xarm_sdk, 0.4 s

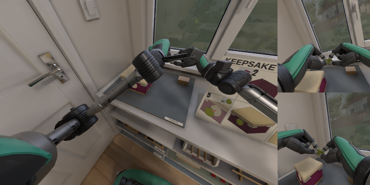R 595 0 248, 26 88 -41, 80 4 60, 0, tips 16 40 124, 16 56 125, 6 45 63, -10 43 56, -22 42 51. L 580 23 264, 64 -27 -72, -77 -19 -61, 0, tips 15 -43 124, 17 -53 125, 6 -44 65, -10 -41 57, -21 -40 53. Base. Camera 177 26 458, 65 24 -72, 28 -96 -6
right.set_servo_cartesian([595.3, 0.2, 247.9, 124.4, -43.8, 138.3])
right.set_gripper_position(0)
right.move_thumb(15.6, 40.1, 123.6)
right.move_index(16.3, 55.9, 124.9)
right.move_middle(6.5, 44.9, 62.5)
right.move_ring(-10.2, 42.6, 55.6)
right.move_little(-21.8, 41.6, 50.9)
left.set_servo_cartesian([579.8, 23.3, 264.3, -139.7, -19.1, -91.4])
left.set_gripper_position(0)
left.move_thumb(15.2, -42.5, 123.9)
left.move_index(16.9, -53.5, 125.1)
left.move_middle(6.3, -43.8, 64.9)
left.move_ring(-9.8, -40.6, 57.4)
left.move_little(-21.5, -40.1, 52.5)
base.move(0.0, 0.0, 0.0)

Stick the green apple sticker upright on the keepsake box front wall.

right.set_servo_cartesian([595.3, 0.3, 247.9, 124.4, -43.8, 138.3])
right.set_gripper_position(78)
right.move_thumb(14.8, 29.3, 124.6)
right.move_index(14.9, 61.3, 125.9)
right.move_middle(6.5, 43.9, 68.1)
right.move_ring(-10.2, 40.3, 61.8)
right.move_little(-20.9, 39.3, 56.1)
left.set_servo_cartesian([579.8, 23.4, 264.4, -139.7, -19.1, -91.4])
left.move_thumb(15.9, -52.5, 119.9)
left.move_index(18.4, -42.8, 121.1)
left.move_middle(6.3, -45.0, 62.4)
left.move_ring(-9.8, -40.9, 56.7)
left.move_little(-21.3, -40.7, 51.0)
